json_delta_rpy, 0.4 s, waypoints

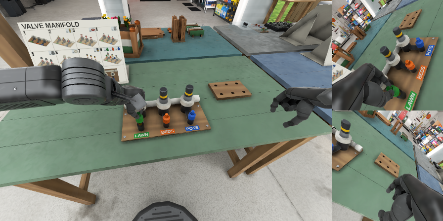R 363 -402 123, 0 0 -100, 100 -1 0, 29, tips 14 16 124, 15 77 126, 7 43 74, -10 40 66, -22 39 60. L 434 54 97, 0 0 -100, -87 49 0, 0, tips 16 -39 124, 16 -60 125, 7 -45 63, -10 -43 56, -22 -42 51. Base. Head -6 41. Camera 138 -10 441, 66 -7 -75, -10 -100 1

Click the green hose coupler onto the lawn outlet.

{"right": {"position": {"x": 0.2, "y": 0.1, "z": 0.0}, "thumb": {"thumb_x": 0.1, "thumb_y": 0.0, "thumb_z": 0.0}, "index": {"index_x": 0.3, "index_y": -0.2, "index_z": -0.4}, "middle": {"middle_x": 0.0, "middle_y": 0.4, "middle_z": -0.5}, "ring": {"ring_x": -0.1, "ring_y": 0.1, "ring_z": -0.3}, "little": {"little_x": 0.2, "little_y": 0.0, "little_z": 0.0}}, "left": {"position": {"x": -3.8, "y": 1.2, "z": -7.9}, "rotation": {"roll": -0.2, "pitch": -2.9, "yaw": 0.0}, "thumb": {"thumb_x": 1.1, "thumb_y": -10.3, "thumb_z": -3.4}, "index": {"index_x": 1.3, "index_y": 10.4, "index_z": -3.3}, "middle": {"middle_x": 0.0, "middle_y": 0.0, "middle_z": -0.1}, "ring": {"ring_x": -0.3, "ring_y": 0.5, "ring_z": -0.2}, "little": {"little_x": 0.6, "little_y": 0.0, "little_z": 0.7}}, "base": {"forward": 0.1, "left": 0.1, "turn_left": 0.0}}
